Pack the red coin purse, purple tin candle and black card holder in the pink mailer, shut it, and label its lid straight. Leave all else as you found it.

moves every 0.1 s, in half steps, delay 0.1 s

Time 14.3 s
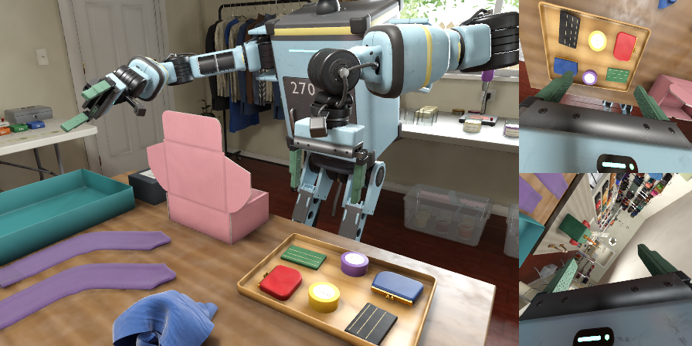C521 R395540451471524407560429463110e428527578 L530569403500600500419500558110e604504423

R467568535524538422500
R484570543525532426500
R501574547526526432500
R515570550527522435500
R525564551528518437500
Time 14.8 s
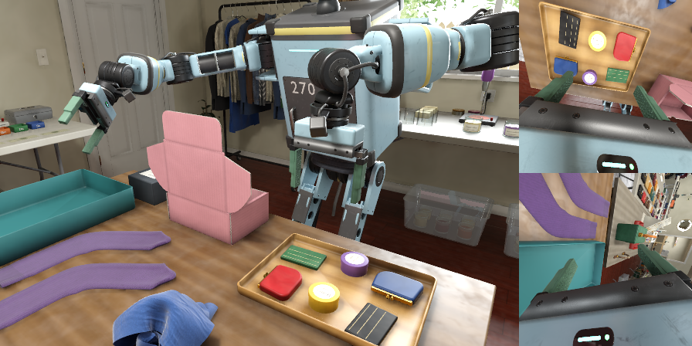C521 R390558462476563427490423437110e429526575 L530569403500600500419500558110e604504423

R533556551524512440500
R539546548521508445500e500500500
R542534545520506448500e498496500
R546522542518504450500e500498500
R547516540517500452500e500504500
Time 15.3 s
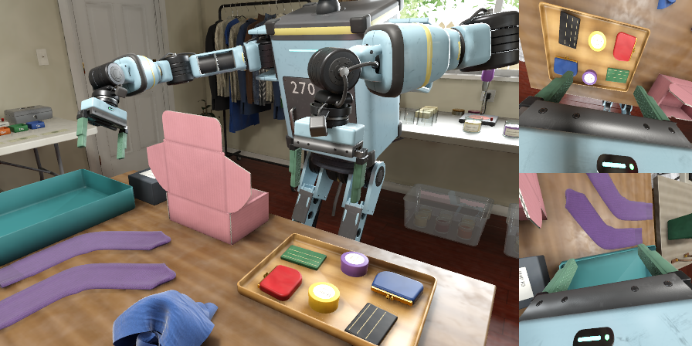C521 R399570475508582444450454426110e429527575 L530569403500600500419500558110e604504423

R544502534512498458500e500502500
R541502531511498460500e500504500
R537494526510498465500
R535492524508498467500
R530488521505496472500
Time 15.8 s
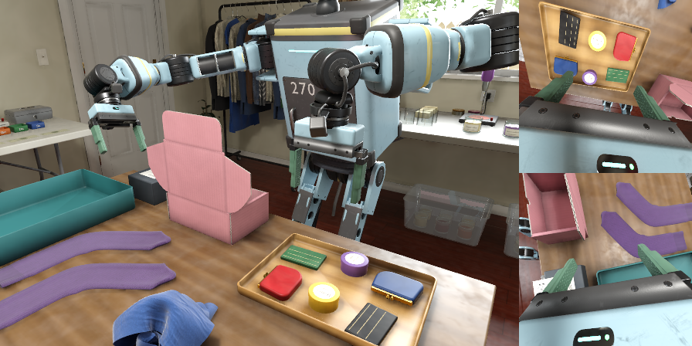C521 R411571484540579453440484422110e429528575 L530569403500600500419500558110e604504423

R525488518502496477500e500498500
R522488513503496479500e502496500
R516490513502498483500e500498498
R513494509503498487500e500502500
R508492506500498492500
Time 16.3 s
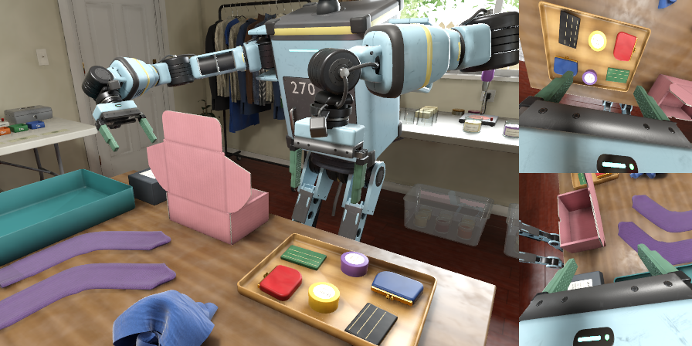C521 R416568488556571457440498420110e429528576 L530569403500600500419500558110e604504423

hold
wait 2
R500500500
hold
L500502500500502500490
L498506500500508500500
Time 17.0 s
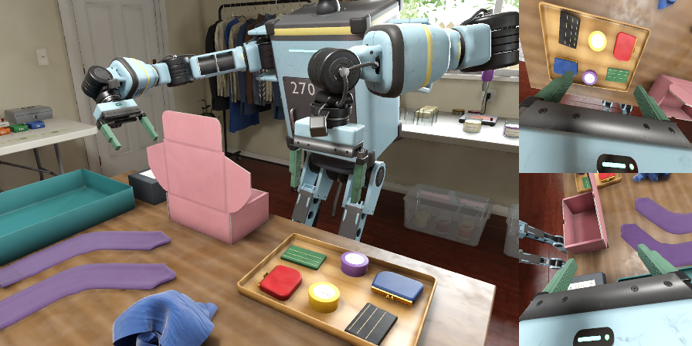C521 R417567489558569457441499419110e429528576 L530569403500600500419500558110e604504423

L494512500500514500500
L489520499500524500500
L485528498500532500500
L485530498498536500500
L485530500498536500500
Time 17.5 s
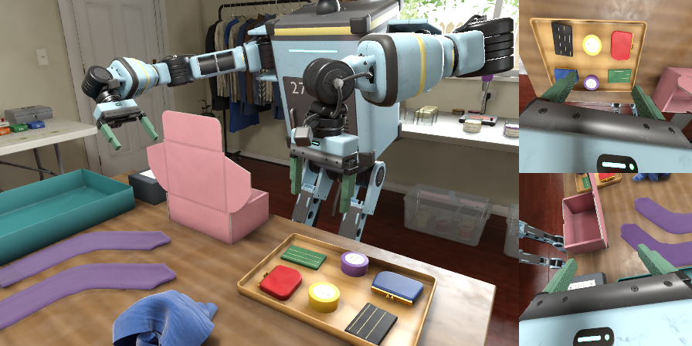C521 R417567489558569457441499419110e429528576 L527574402500600500433500574100e601506423

L484530500500536500500
L483532498500538500500
L483530498498538500500e480508501
L485530498498536500500
L485530500498536500500
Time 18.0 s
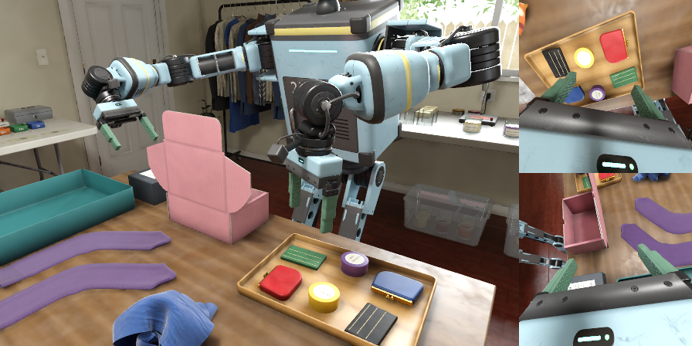C521 R417567489558569457441499419110e429528576 L523582402500600500462500592100e596510423

L485532500500536500500
L483530498500536500500
L483530498500536500500
L485532500498538500500
L485530498498538500500
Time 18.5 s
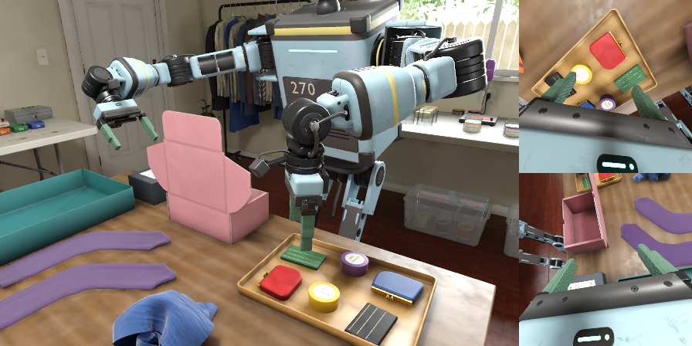C521 R417567489558569457441499419110e429528576 L519591402500600500495500600100e591515423

L485530498498536500500
L483530498500536500500e477512506
L484530500500538500500
L485530498498536500500
L485532500498536500500
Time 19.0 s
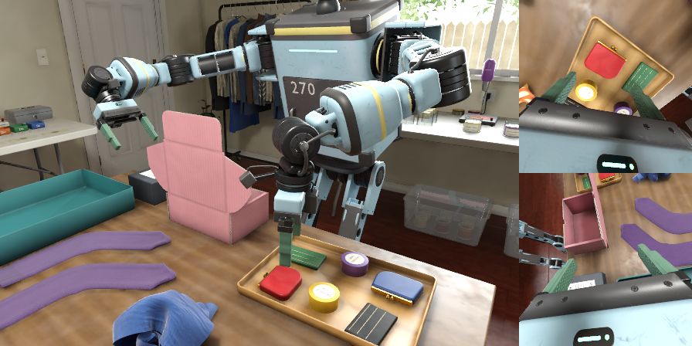C521 R417567489558569457441499419110e429528576 L514599402500600500530500595100e585519424

L485532500500536500500
L487534499500530500500
L491536498498520500500
L494532500498510500500
L498526500500504500500
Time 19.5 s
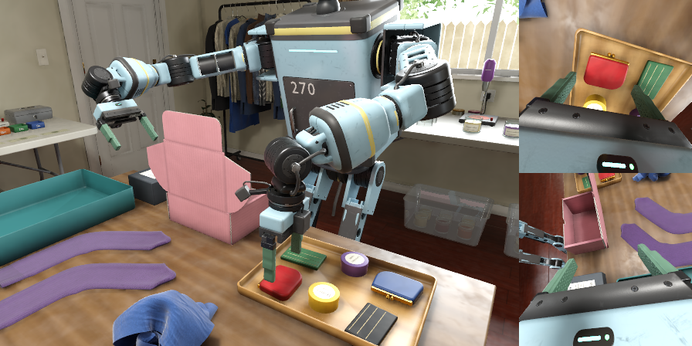C521 R417567489558569457441499419110e429528576 L511608401500600500553500585100e580525426

L500516500
hold
hold
L500502500
L500508500
L500516502
